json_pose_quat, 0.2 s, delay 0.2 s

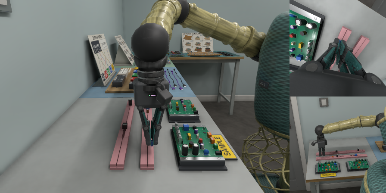R 692 312 65, 0 0 -100, 100 5 0, 4. Camera 729 772 327, -5 -95 -32, -100 5 -1
{"arm": {"position": [0.692, 0.312, 0.065], "rotation": [0.001, -0.690, -0.724, -0.002], "gripper": 0.004}}

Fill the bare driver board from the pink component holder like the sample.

{"arm": {"position": [0.640, 0.228, 0.080], "rotation": [0.001, -0.472, -0.882, 0.001], "gripper": 0.000}}
